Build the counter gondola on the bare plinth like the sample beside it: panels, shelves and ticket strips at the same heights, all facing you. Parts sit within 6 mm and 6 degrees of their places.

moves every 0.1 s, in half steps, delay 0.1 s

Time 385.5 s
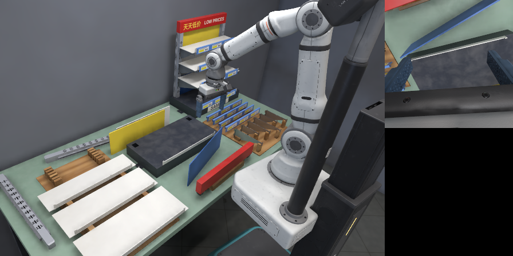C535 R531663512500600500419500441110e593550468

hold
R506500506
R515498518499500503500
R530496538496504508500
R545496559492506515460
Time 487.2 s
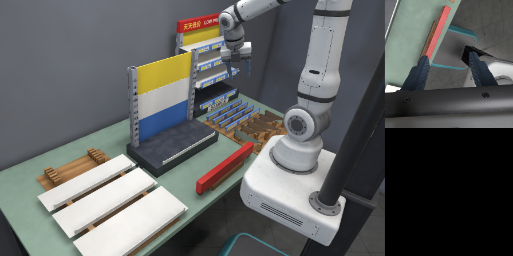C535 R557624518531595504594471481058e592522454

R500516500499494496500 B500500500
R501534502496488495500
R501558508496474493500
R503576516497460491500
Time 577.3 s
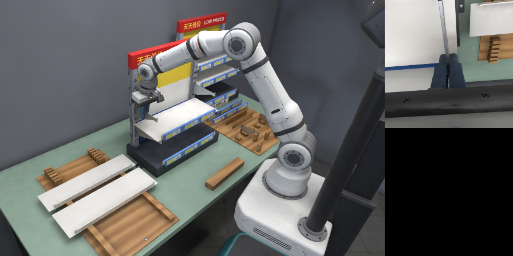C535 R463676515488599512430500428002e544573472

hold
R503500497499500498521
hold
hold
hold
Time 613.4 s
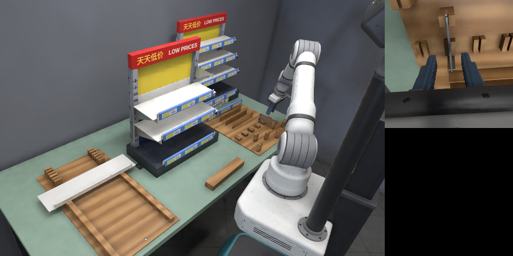C535 R627715606488599512430500428035e618598528

hold
R500508500
R500520500
R500536500
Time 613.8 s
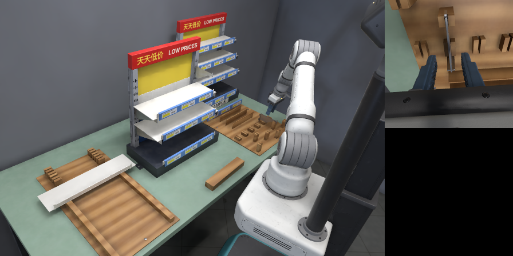C535 R627717606488599512430500428035e618599528

R500546500501500502500
R501550497
R502548499
R500536500
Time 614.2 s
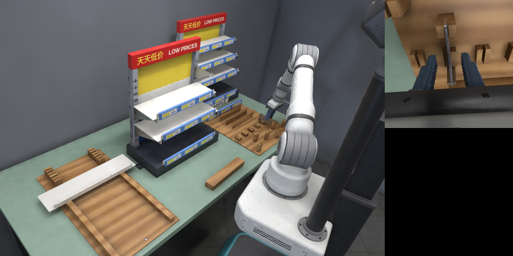C535 R627726606487598512430500428035e619605531

R500524500500500500465
R500510500
R500504500500502500500
hold
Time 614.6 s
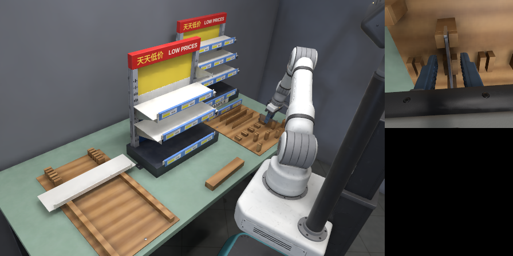C535 R627729606487598512430500428024e620607532

hold
hold
hold
hold
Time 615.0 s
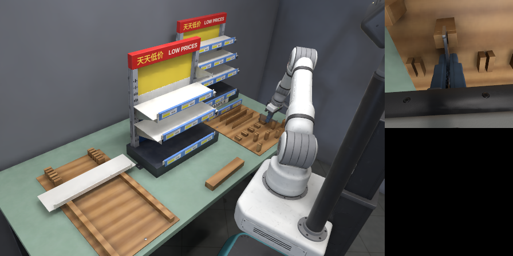C535 R627730606487598512430500429002e620607533

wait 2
R500494500
R500486500
R501472502
R498458501
R492442494
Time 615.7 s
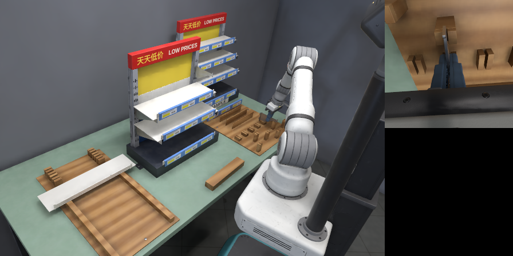C535 R627726606487598512430500428002e619604531

R480432484
R460422469
R442418454
R429412442
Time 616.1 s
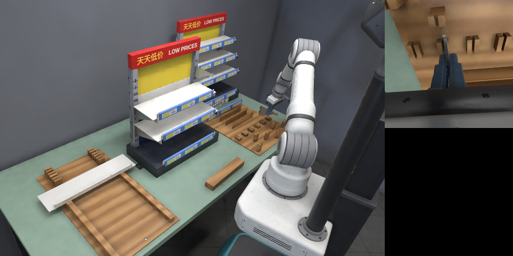C535 R621712602487598513430500429002e614591523

R422412433
R419412430
R417414429
R414414428
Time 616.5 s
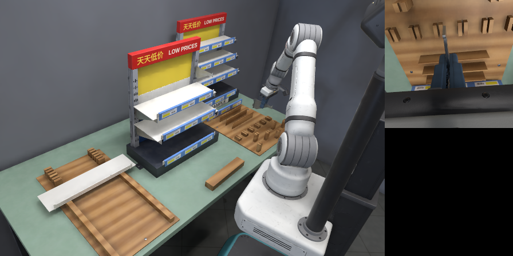C535 R606694589488598513430501429002e605574508

R414414428
R414416428
R414418428
R412420426
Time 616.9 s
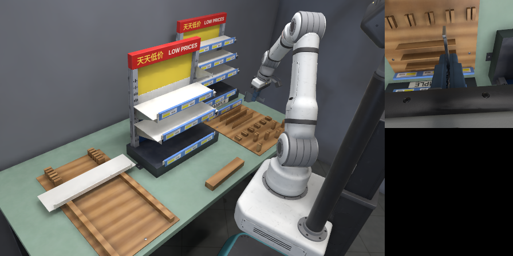C535 R588677575488598513430501429002e597562490

R408422428
R406426428
R402430430
R398436431
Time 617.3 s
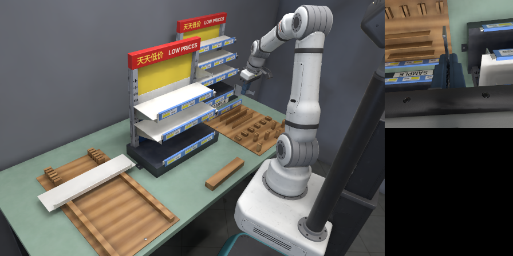C535 R570662560488598513430501429002e593555472

R394442430
R390452432
R386458433
R383466434
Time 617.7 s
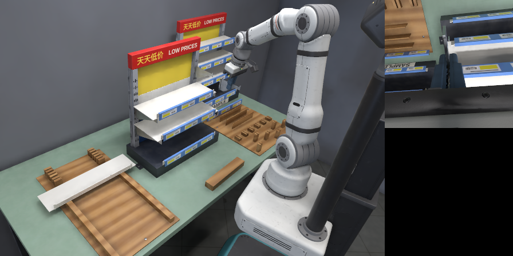C535 R548651547488598513430501429002e591553462

R379472436
R376480439
R372488440
R371496443
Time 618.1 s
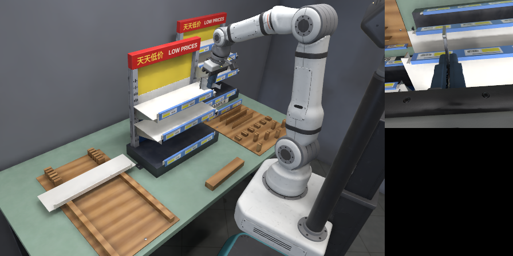C535 R524646534488598513430501429002e586553460

R369500445
R370504447
R369508449
R367514450
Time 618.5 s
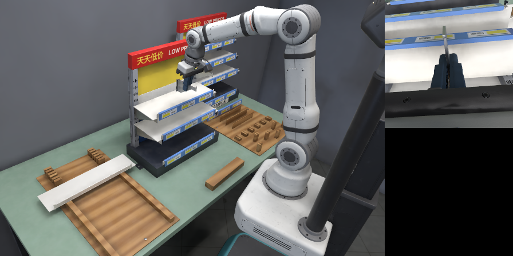C535 R499646523488598513430501429002e574556463

R368516454
R378516459
R395516466
R425514477
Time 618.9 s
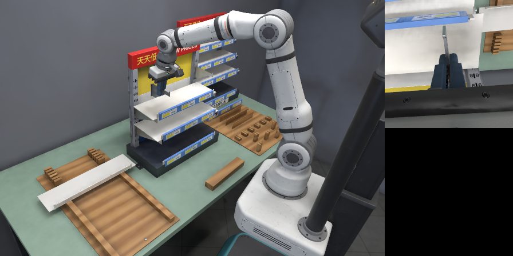C535 R474649514488598513430501429002e558563466

R451510487
R477504495
R490500497
hold
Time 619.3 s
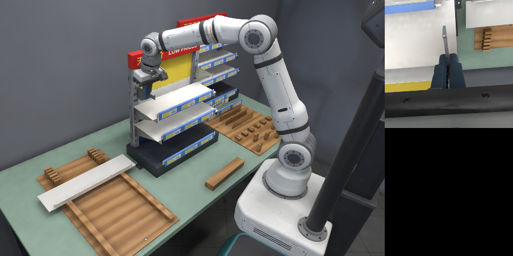C535 R465651512488598513430501429002e553566466

hold
hold
R501500502502498499500
R499500504
R496500506
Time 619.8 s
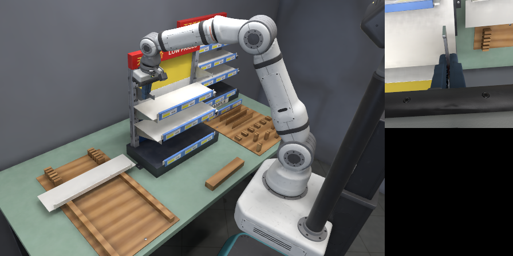C535 R465651512488598513430501428002e553566466

R492500509501500502500
R492500509
R492498509
hold
